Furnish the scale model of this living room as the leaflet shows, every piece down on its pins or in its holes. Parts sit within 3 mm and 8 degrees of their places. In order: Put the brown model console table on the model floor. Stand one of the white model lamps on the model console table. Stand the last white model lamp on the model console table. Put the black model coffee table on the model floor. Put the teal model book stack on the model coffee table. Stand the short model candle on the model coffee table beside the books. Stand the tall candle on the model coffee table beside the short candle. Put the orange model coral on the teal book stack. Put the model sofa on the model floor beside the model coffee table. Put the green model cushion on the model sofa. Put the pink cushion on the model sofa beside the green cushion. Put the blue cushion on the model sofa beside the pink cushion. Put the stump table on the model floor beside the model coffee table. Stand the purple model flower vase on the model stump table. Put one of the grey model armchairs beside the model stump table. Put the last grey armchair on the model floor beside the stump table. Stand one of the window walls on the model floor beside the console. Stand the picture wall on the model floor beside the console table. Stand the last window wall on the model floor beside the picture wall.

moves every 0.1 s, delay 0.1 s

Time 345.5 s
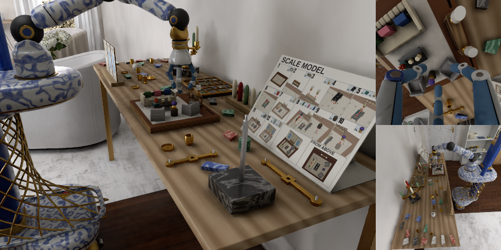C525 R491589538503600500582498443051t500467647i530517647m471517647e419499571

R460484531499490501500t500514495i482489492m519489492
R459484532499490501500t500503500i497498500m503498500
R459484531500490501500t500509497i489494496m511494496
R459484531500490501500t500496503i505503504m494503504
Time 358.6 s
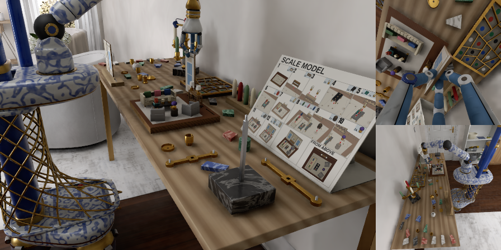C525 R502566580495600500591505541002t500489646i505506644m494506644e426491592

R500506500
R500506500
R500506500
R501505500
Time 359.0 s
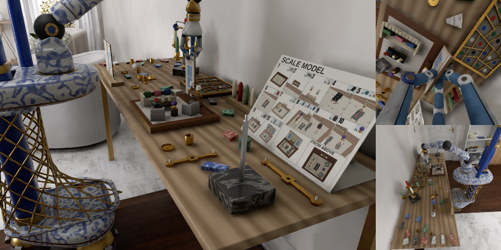C525 R502569580495600500591505541002t500489646i505506644m494506644e426491592

R501504500
hold
hold
R500500500
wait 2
Rt500512494i490492493m510493494
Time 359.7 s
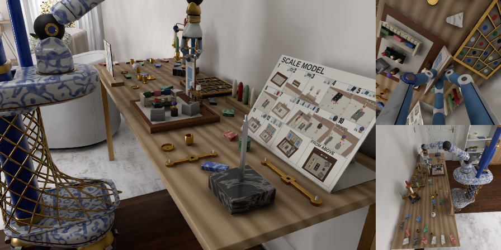C525 R502571580495600499591505541003t500488647i505506644m493506644e427492592

Rt500504498i496497498m503498498
Rt500499500i501500500m499500500
Rt500499500i501501500m499501500
Rt500498500i502501500m499501500
Rt500498500i502501500m498501500
Rt500494499i506502500m495502500
Rt500491499i511504501m490504501
Rt500492500i511504502m491504502
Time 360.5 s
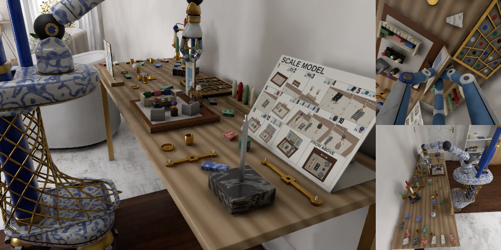C525 R502571581495600500591505541012t500483646i509508644m489508644e427492592

Rm493503502
Ri505502501m496502501
hold
hold
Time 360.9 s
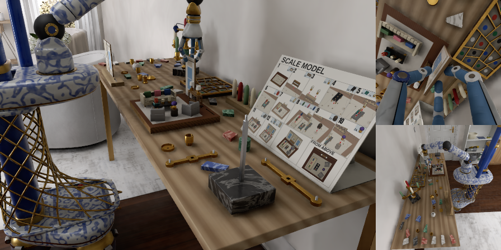C525 R502571580495600500591505541029t500477647i519512646m481512646e427492592

hold
hold
Rm499500500
hold
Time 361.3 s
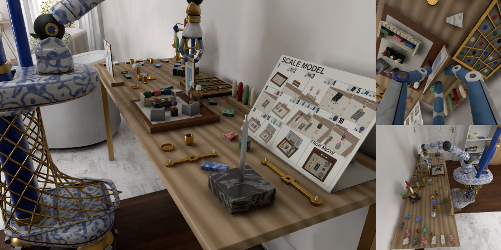C525 R502571580495600500591505541031t500477647i520512646m480512646e427492592

hold
R500497500i501500500
R500493500
R500486500
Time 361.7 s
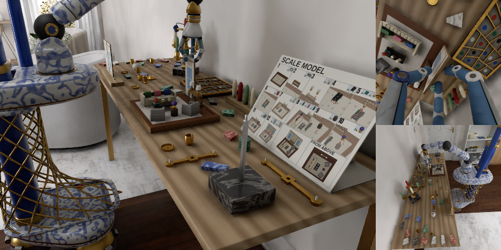C525 R503570581495600500591505541031t500477647i520512646m480512646e427492592

R499478500500500501500
R498471501
R497467503
R490471510
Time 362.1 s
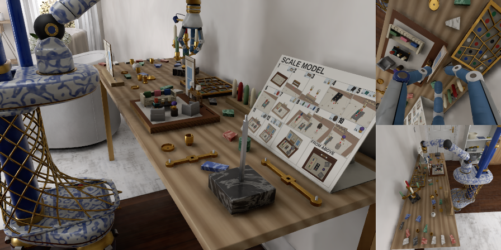C525 R502559581494600499591505541031t500477647i521512646m480512646e426489591

R483479517e481486511
R474488525
R468496532500500500500
R465500535
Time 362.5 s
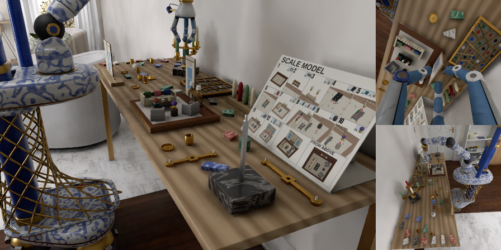C525 R493552590495600500591505541031t500477647i521512646m480512646e418483595

R463502536500500500500
R463502536e466486514
R463502536500501500500e467488513
R464502536e469490509
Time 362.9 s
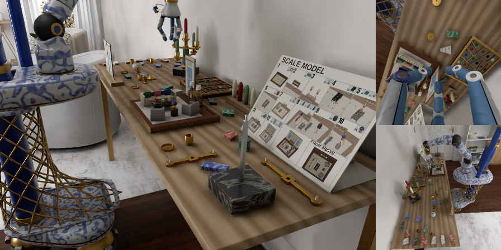C525 R477552607496600500591504541031t500477647i521512646m480512646e402474602

R463502536500500500500
R463502537
R463502537500500500500
R464503536
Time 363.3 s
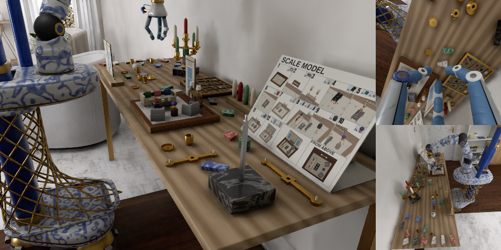C525 R461553624497600500592503540031t500477647i521512646m480512646e388470605

R464503536500500500500e476497506
R463502536e476498507
R463502536e478499505
R464502536501500500500e479501505
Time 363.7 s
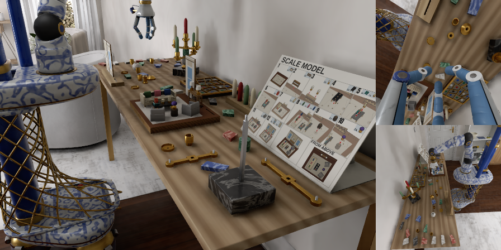C525 R445555640497600499592503540031t500477647i521512646m480512646e377468607

R464502536
R463503536500500500500
R464503536
R463502537500500499500
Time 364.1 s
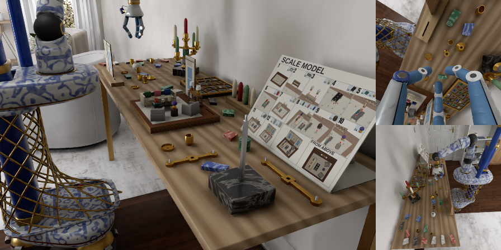C525 R428556657498600499592502540031t500477647i521512646m480512646e368469610

R463502536
R463502537501500500500e483510512
R464503536e484512513
R463503536e485513513
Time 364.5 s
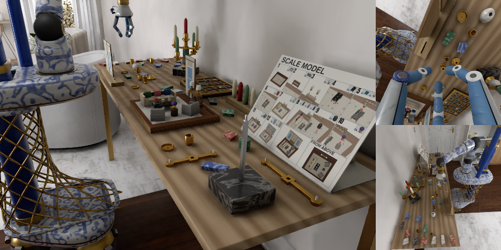C525 R412557673499600499592501540031t500477647i521512646m480512646e361473615

R463502537501500500500
R464502536
R464503536500500499500
R464503536
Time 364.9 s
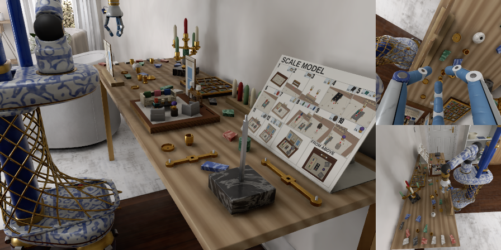C525 R396558690499600499592501539031t500477647i521512646m480512646e355479622

R463503536501500500500
R468502532
R473502527
R481501519501500500500
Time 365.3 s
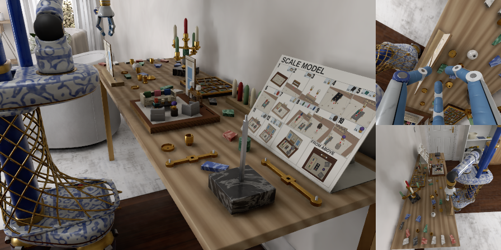C525 R381559705500600499592500539031t500477647i521512646m480512646e352489629

R488501512
R495500505
hold
hold
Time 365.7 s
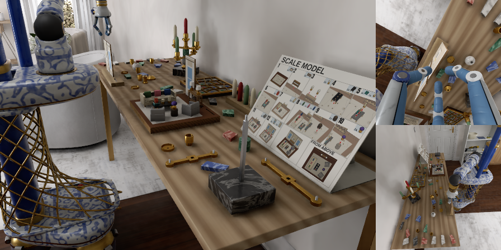C525 R377560710500600500592500539031t500477647i521512646m480512646e352494632

hold
R500505500
R500511500
R500515500e495506503
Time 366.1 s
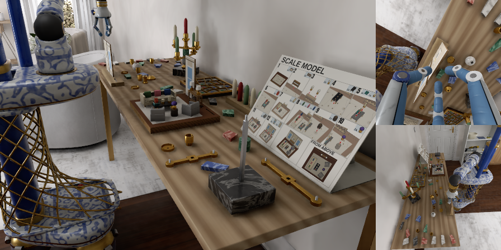C525 R377561710500600500592500539031t500477647i521512646m480512646e352494632

R500518500
R499518500
R500515500
R500512500
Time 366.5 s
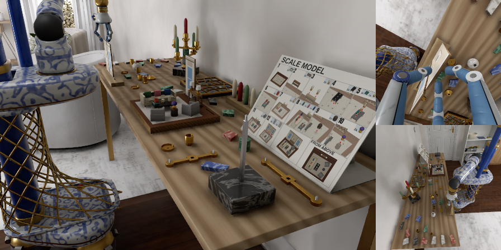C525 R377569710500600500592500539031t500477647i521512646m480512646e351496634

R500508500
R500503500
hold
R500500500
hold
Rt500503500i498499500m501499500
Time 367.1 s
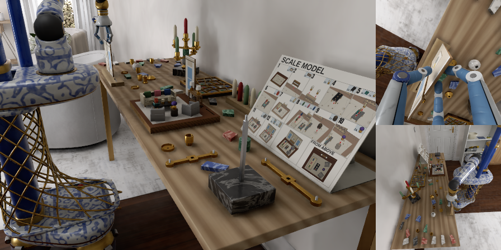C525 R377572710500600500592500539031t500477647i521512646m480512646e350497634

Rt500508500i493496500m506496500
Rt500512500i490494500m509494500
Rt500505500i490494500m510494500
Rt500505500i495497500m504498500
Rt500501500m502499500
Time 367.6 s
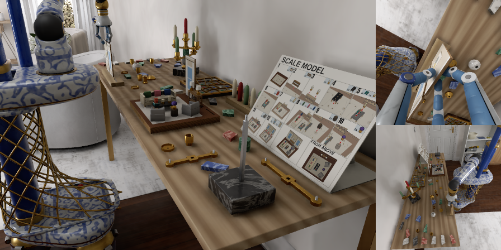C525 R377572710500600500592500539013t500486647i513507647m487507647e350497634

Rt500513494i487493492m513493492
Rt500522487i475485481m525485481
Rt500525484i473483476m527484477
Rt500522486i480485483m519486484
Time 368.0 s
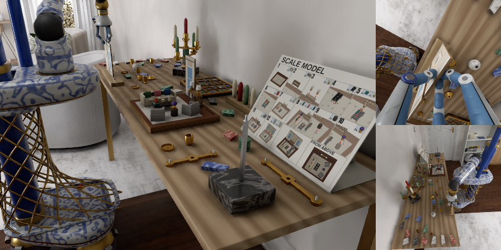C525 R377572710500600500592500539002t500489646i506506644m494506644e350497634

Ri481485484m518486485
Ri479486483m520486484
Rm521486483
R500499499
R500497499t500521487
R500493500m520486483
R501486500
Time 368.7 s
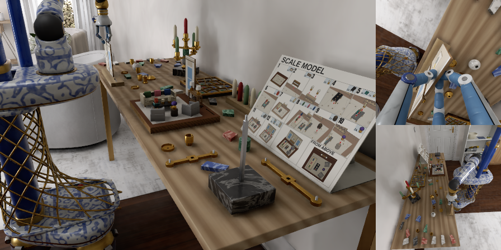C525 R377571710500600500592500539001t500489645i505505644m495506643e350497634

R502479500
R508475503
R515476506
R526482506
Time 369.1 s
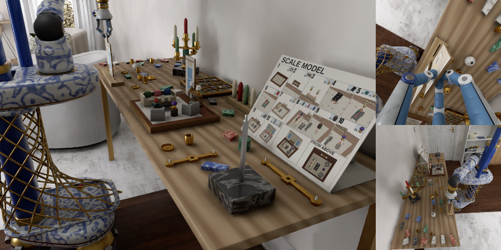C525 R379562711500600500592500539001t500489646i505505644m495506643e353496633

R533489502
R535493491
R534494479
R531494467e497474484
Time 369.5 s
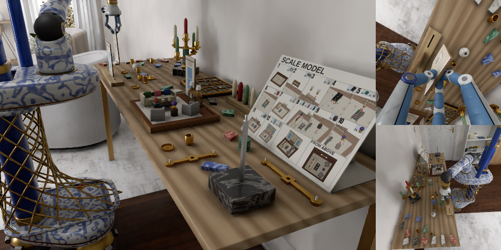C525 R393557709500600500592500539001t500489646i505506644m495506643e362496634

R529494459e493470480
R528493456e496470478
R528493455499500500500e501473478
R528494456e504476479
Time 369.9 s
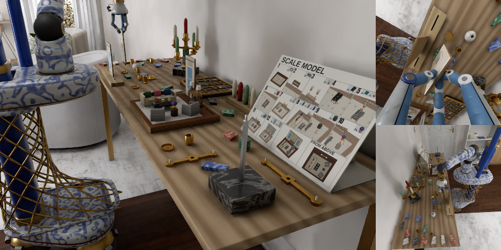C525 R406555691500600501592500539001t500489645i505506644m495506643e360483626

R528494456e505479479
R529493456e507481480
R529493456e508483481
R529493456499500500500e509484481
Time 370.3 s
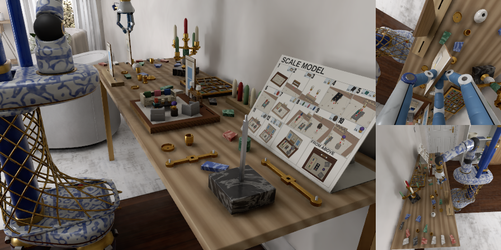C525 R419552671500600500592500539001t500489645i505506644m495506643e362473616

R528493456e510486482
R528493457
R528494457
R528494457
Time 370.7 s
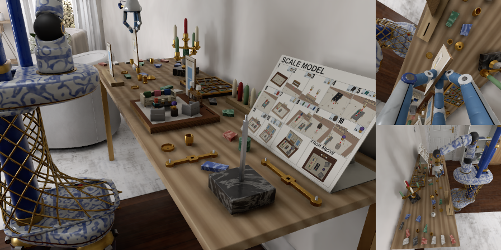C525 R431549651499600500592500540001t500489645i505506644m495506643e367466607

R528494457
R528493457e512495488
R529493457499500500500e512497491
R528494457e514498491
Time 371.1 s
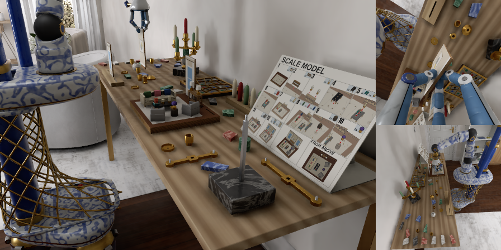C525 R443547632499600500592501540001t500489645i505505644m495506643e372463599

R529494456e515498491
R528493456e516499493
R528493457
R528494457499500500500
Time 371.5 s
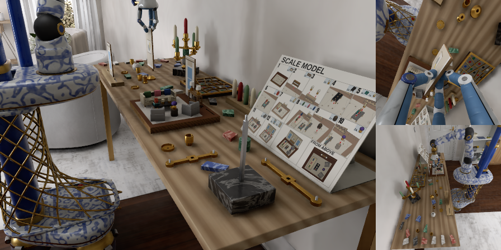C525 R456544612499600500592501539001t500489645i505505644m495505643e378462595

R529494457
R529494458500500500500
R528494457
R525495462e522508498
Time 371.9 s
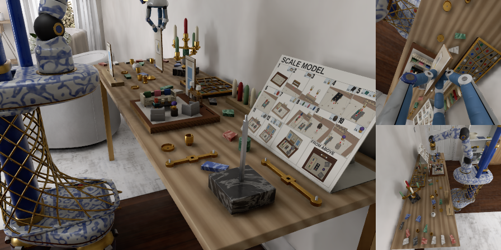C525 R468541592498600500592502540001t500489645i505505644m495506643e388463592

R521495468499500500500
R514497478
R509498485
R504498493
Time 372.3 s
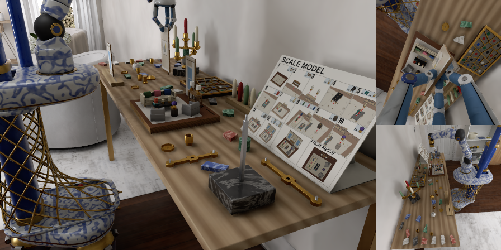C525 R476540580498600499592502540001t500489645i505506644m495506643e397466591

hold
R500500500
hold
B500499500
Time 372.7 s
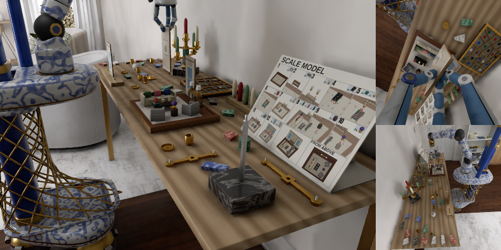C525 R477540578498600499592502540001t500489645i505506644m495506643e398466590

B501491500
B504478500
B506464500
B507454500
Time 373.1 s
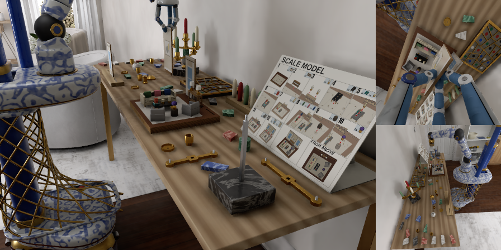C525 R480539573498600498592502540001t500489645i505506644m495506643e400466586

B507452501
B507456501
B506465500
B504478500
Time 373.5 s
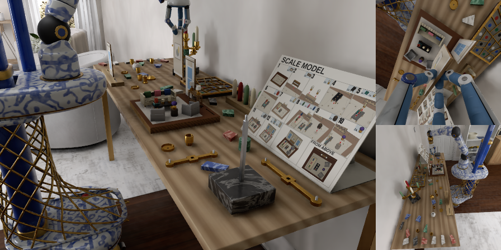C525 R491540555498600499592502540001t500489645i505506644m495506643e411466569

hold
hold
hold
hold
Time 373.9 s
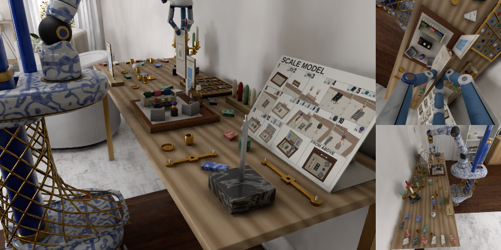C525 R493540553498600499592502540001t500489645i505506644m495506643e414466564

hold
hold
R508498501
R517497503
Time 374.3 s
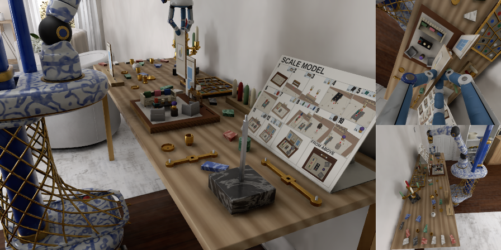C525 R493539553498600499592502540001t500489645i505505644m495505643e414466564

R529495505
R536494507
R535498506
R528502505
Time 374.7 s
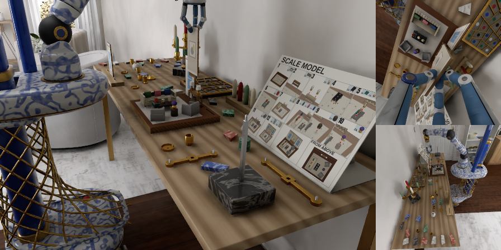C525 R507537555498600498592503540001t500489645i505506644m495506643e425474565

R516505503
R507507501
hold
R500501500
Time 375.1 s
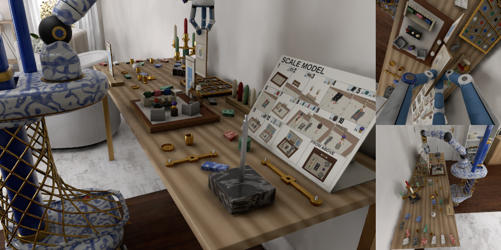C525 R513540556498600499592502540001t500489645i505506644m495506643e433480564

hold
hold
R499501500
R499503501
R499506501
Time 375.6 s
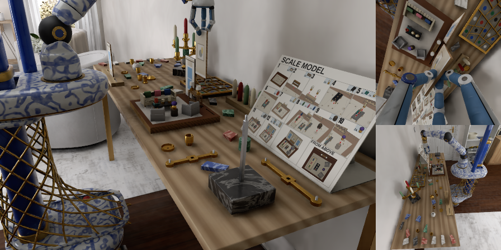C525 R513540556498600499592502540001t500489645i505506644m495506643e433480565

R499510501
R499515501
R499519501e499503507
R499522500e500505508
